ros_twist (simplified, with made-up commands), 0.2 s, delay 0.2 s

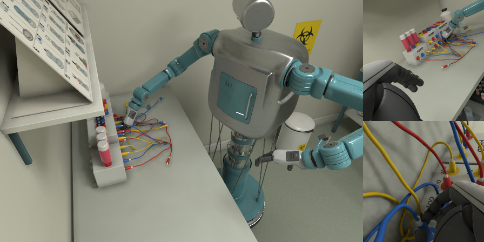R 499 -450 36, 44 -52 -73, 66 74 -13, 2, tips 17 35 106, 19 58 108, 6 45 62. L 292 327 250, -18 -34 -92, -64 75 -15, 96, tips 15 12 123, 21 -106 124, 4 -106 125. Base. Camera 957 577 978, -51 -58 -64, -75 66 0

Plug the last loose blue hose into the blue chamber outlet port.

right_twist: {linear: {x: -0.005, y: 0.004, z: -0.001}, angular: {x: 0.11, y: 0.25, z: 0.26}}
right_gripper: {position: 0.000}
right_thumb: {thumb_x: 0.000, thumb_y: 0.000, thumb_z: 0.000}
right_index: {index_x: 0.000, index_y: 0.000, index_z: 0.000}
right_middle: {middle_x: 0.000, middle_y: 0.000, middle_z: 0.000}
left_twist: {linear: {x: 0.000, y: 0.000, z: 0.000}, angular: {x: 0.00, y: 0.00, z: 0.00}}
left_gripper: {position: 0.096}
left_thumb: {thumb_x: 0.000, thumb_y: 0.000, thumb_z: 0.000}
left_index: {index_x: 0.000, index_y: 0.000, index_z: 0.000}
left_middle: {middle_x: 0.000, middle_y: 0.000, middle_z: 0.000}
cmd_vel: {linear: {x: 0.000, y: 0.000}, angular: {z: 0.00}}
